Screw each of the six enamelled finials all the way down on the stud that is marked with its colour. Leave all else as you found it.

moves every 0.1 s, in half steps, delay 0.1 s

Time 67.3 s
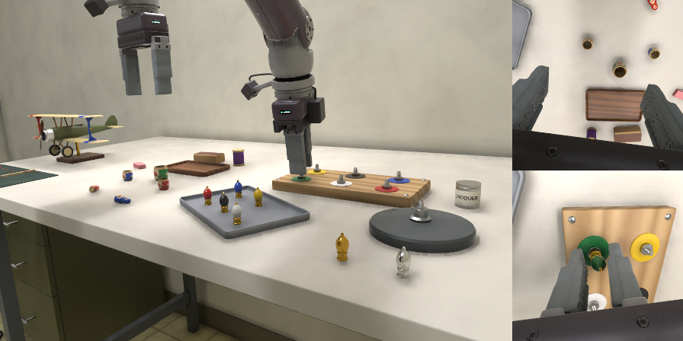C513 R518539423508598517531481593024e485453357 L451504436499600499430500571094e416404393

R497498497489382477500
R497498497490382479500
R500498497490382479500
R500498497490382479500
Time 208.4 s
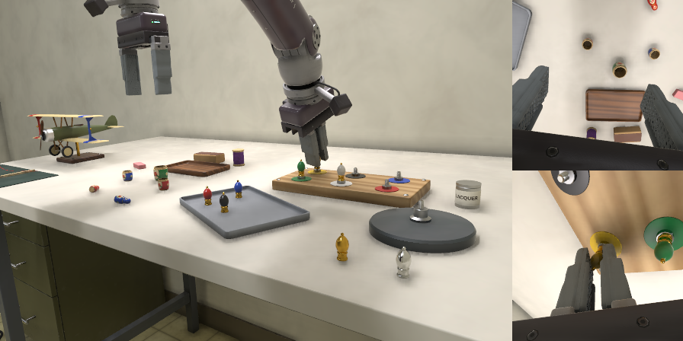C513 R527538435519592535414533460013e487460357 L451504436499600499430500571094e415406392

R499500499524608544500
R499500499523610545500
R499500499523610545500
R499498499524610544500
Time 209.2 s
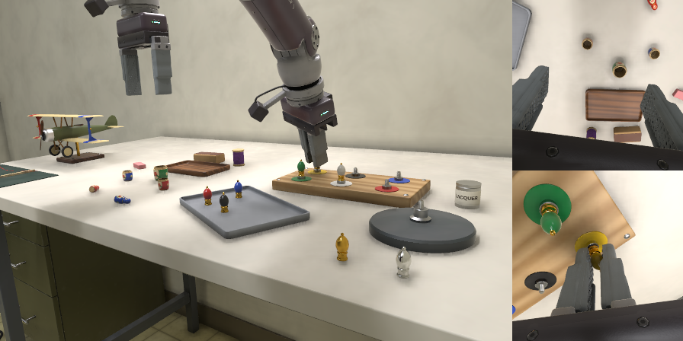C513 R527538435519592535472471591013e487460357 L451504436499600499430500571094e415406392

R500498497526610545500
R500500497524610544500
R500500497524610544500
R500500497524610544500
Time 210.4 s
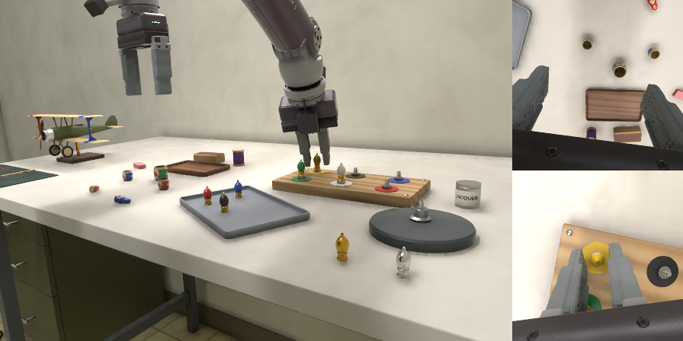C513 R528538435518591536597489479024e487460357 L451504436499600499430500571094e415406392

R497498497479394456500
R497496497477390455500
R500498497477390455500
R500496497477390455500
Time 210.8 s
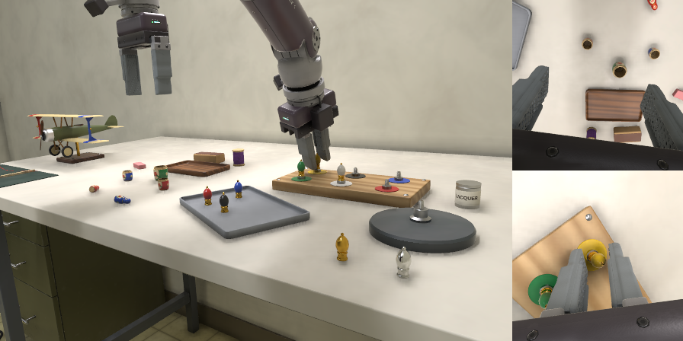C513 R527538435519591536567461564024e487460357 L451504436499600499430500571094e415406392

R499498496479390456500
R499498496479390456500
R500498497477390455500
R500496497477392455500
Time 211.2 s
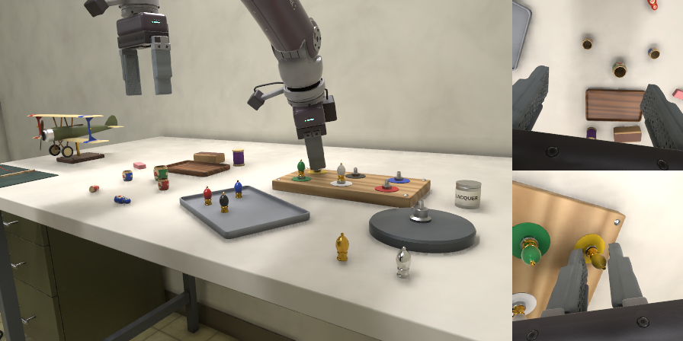C513 R528538435519591536485466593024e487460357 L451504436499600499430500571094e415406392

R499496499477392455500
R499498496477390455500
R499498496477390455500
R499498496477390455500
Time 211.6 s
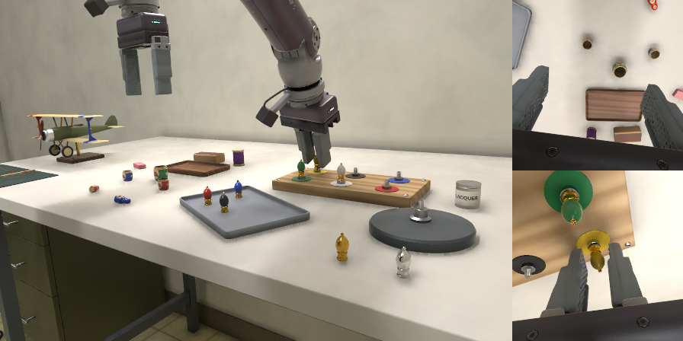C513 R527538435519591536415497552024e487460357 L451504436499600499430500571094e415406392

R499496499477392455500
R500498497477392455500
R500498497476392456500
R499498496476390456500
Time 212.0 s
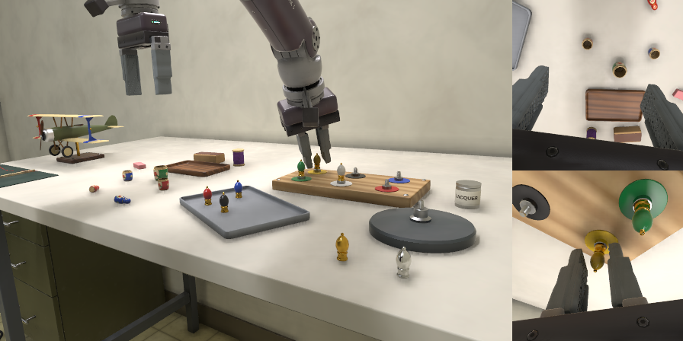C513 R528538435519591536409530472024e487460357 L451504436499600499430500571094e415406392

R499498496479390456500
R500498497479390456500
R500498497477392455500
R499498499477392455500
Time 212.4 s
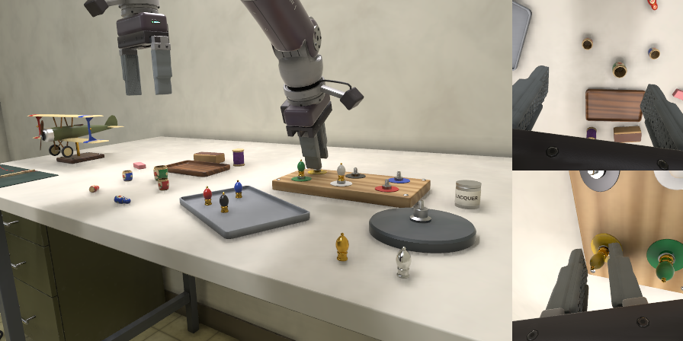C513 R528538435519592536472540413024e487461357 L451504436499600499430500571094e415406392

R497498497479390456500
R499498496479390456500
R500496497480390455500
R500498497480398458500
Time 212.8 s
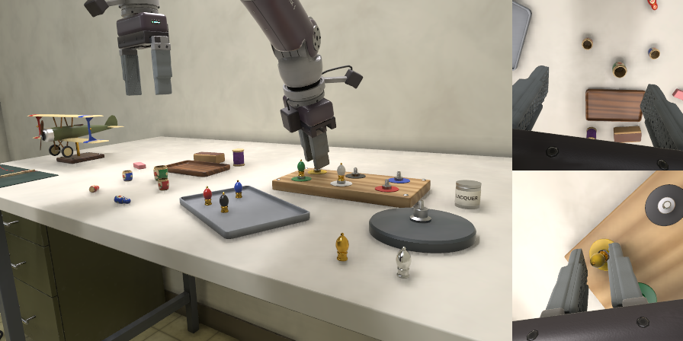C513 R527538435519591536556520420024e487460357 L451504436499600499430500571094e415406392

R500498497487436473500
hold
hold
R499498496500500500500
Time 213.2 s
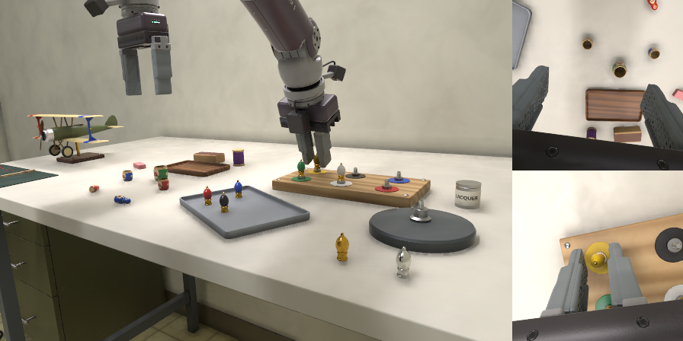C513 R528539435519591536578508439024e487460357 L451504436499600499430500571094e415406392

hold
R500496497500502500476
R499496499501506501500
R497498497504516507500
R499498496511550523500
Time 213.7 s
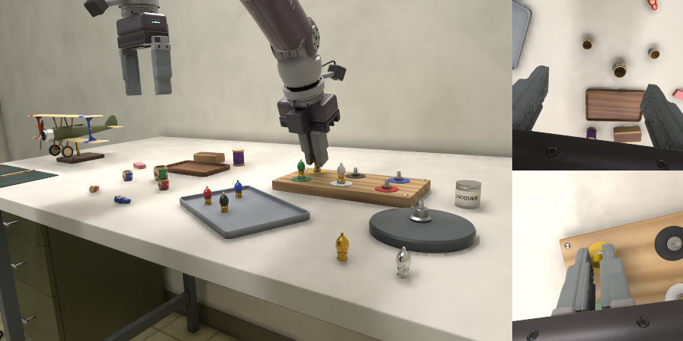C513 R528538435519591536576509436012e487460357 L451504436499600499430500571094e415406392

R499498496519588538500
R500498497521606544500
R500498497523610545500
R500498497526610545500
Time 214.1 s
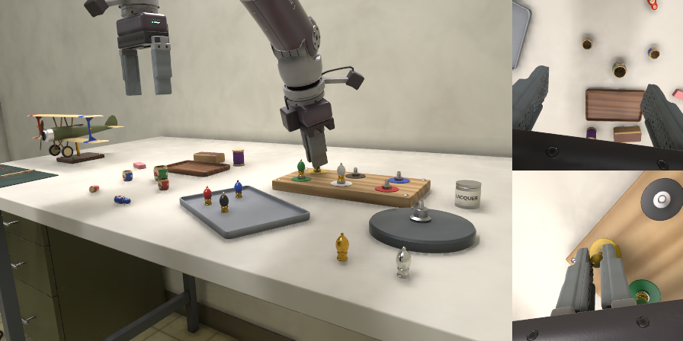C513 R528538435519592535518532407013e487460357 L451504436499600499430500571094e415406392

R499500499524610544500
R499500499524610544500
R499500499524610544500
R499500499524608544500
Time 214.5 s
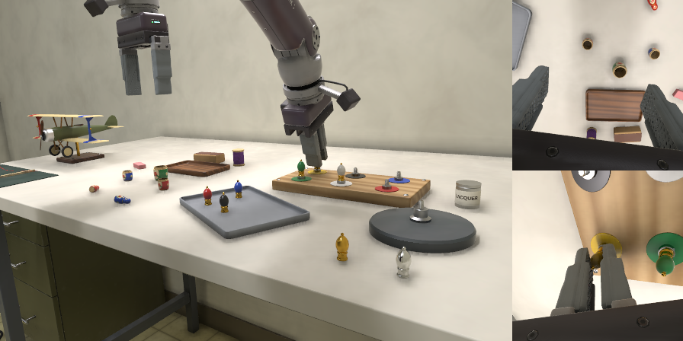C513 R527538435519592535427538442013e487460357 L451504436499600499430500571094e415406392

R499500499523608545500
R499500499523610545500
R499500499524610544500
R499500499524610544500
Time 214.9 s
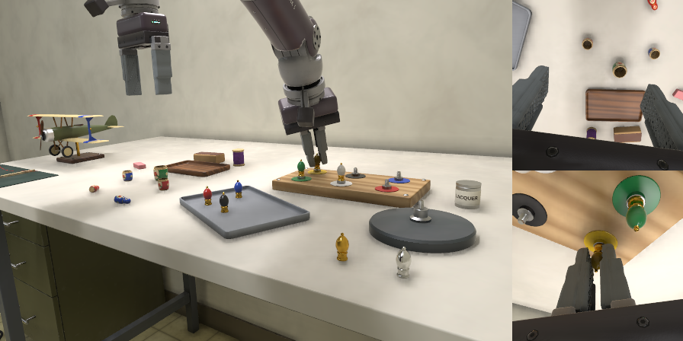C513 R527538435519591536403512522012e487460357 L451504436499600499430500571094e415406392

R499500499523608545500
R499498499524608547500
R500498497524610544500
R500498497524610544500
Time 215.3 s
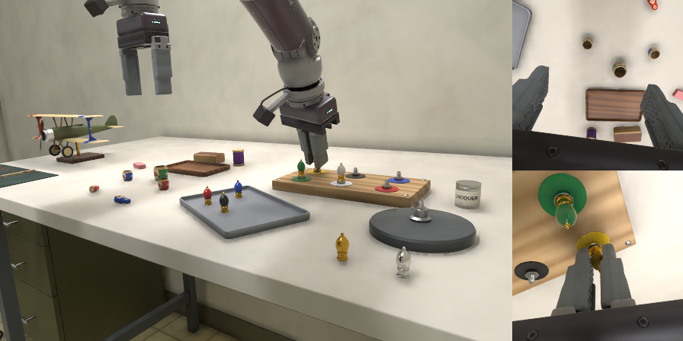C513 R527539435519591536442481579012e487460357 L451504436499600499430500571094e415406392

R500498497526610545500
R500498497527610547500
R500500497526610545500
R500500497524610544500
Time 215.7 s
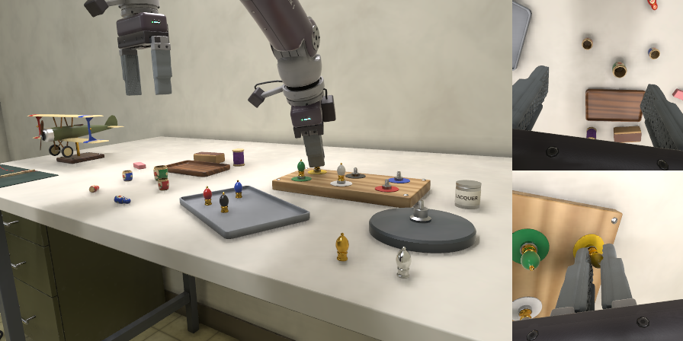C513 R527538435519592536527460588013e487460357 L451504436499600499430500571094e415406392

R500500497524608544500
R500500497524608544500
R500502497523610545500
R500502497523610545500
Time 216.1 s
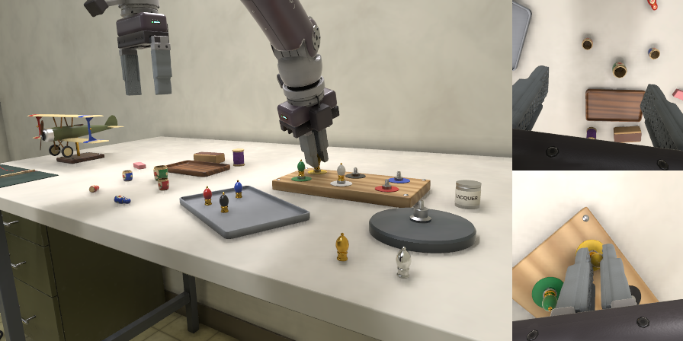C513 R527538435519591536590470530013e487460357 L451504436499600499430500571094e415406392

R500500497521602541500
R500500497513560524500
R500500497503508503512
R500498497491452480500
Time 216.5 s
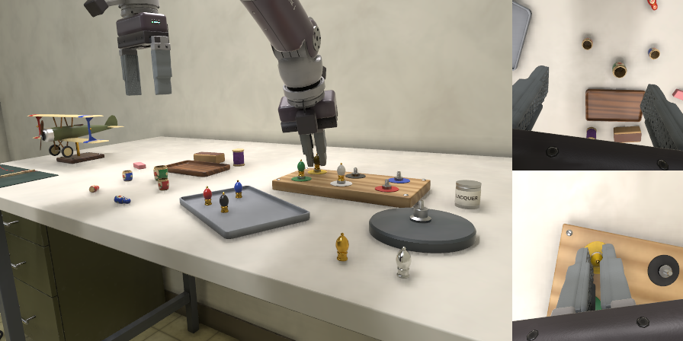C513 R527538435519591536596490475014e487460357 L451504436499600499430500571094e415406392

R500498497481412465500
R499496499479394456500
R497498497477390455500
R497498497477390455500
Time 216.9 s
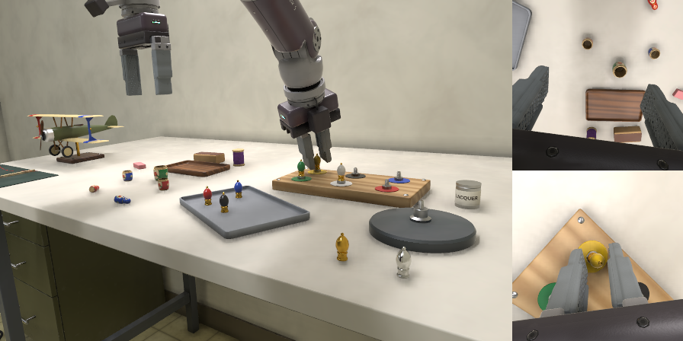C513 R528539435519591536587467537024e487460357 L451504436499600499430500571094e415406392

R500498497479390456500
R500498497479390456500
R500498497477392455500
R499496496477392455500
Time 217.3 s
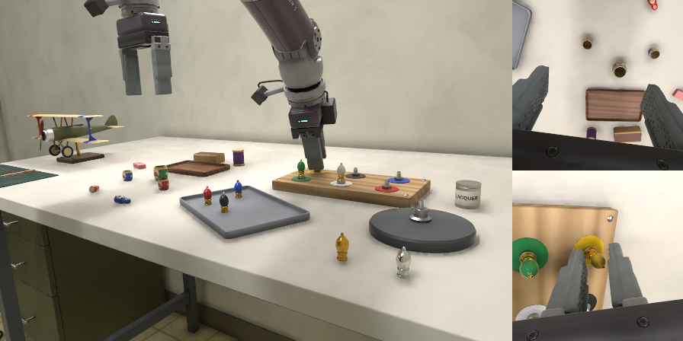C513 R528539435519591536518461590024e487460357 L451504436499600499430500571094e415406392

R499498496477390455500
R499498496477390455500
R500498497477392455500
R499496499477390455500
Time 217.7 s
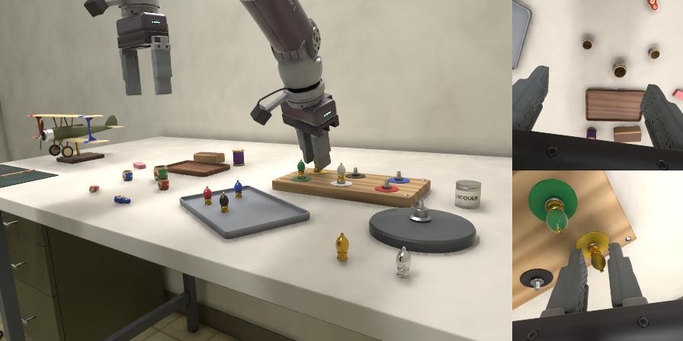C513 R528539435519591536428488568024e487460357 L451504436499600499430500571094e415406392

R497496497476390456500
R499498496476392456500
R500498497479392456500
R500498497479390456500
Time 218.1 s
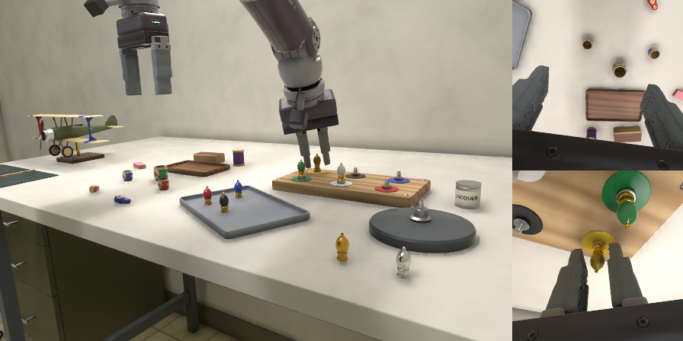C513 R527539435519592536402519503024e487461357 L451504436499600499430500571094e415406392

R499498496477390455500
R499498496477390455500
R499498499479392456500
R500498497479392456500
